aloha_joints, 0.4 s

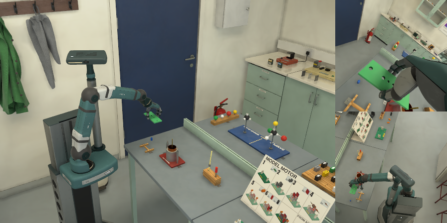R joints -91 10 101 31 13, 25 560 253, -14 2 -99, 16 99 0, 53, tips 15 10 124, 24 77 125, 6 77 125. Torso joints 584. Base. Camera 1542 -634 1281, -67 59 -46, 65 76 1
[-1.592, 0.182, 1.769, 0.533, 0.228, 0.55, 0.015, 0.010, 0.124, 0.024, 0.077, 0.125, 0.006, 0.077, 0.125, 0.584, 0.000, 0.000, 0.000]

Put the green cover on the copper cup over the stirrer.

[-1.592, 0.181, 1.769, 0.534, 0.229, 0.39, 0.016, 0.031, 0.122, 0.024, 0.068, 0.124, 0.007, 0.066, 0.122, 0.584, 0.101, 0.000, 0.000]
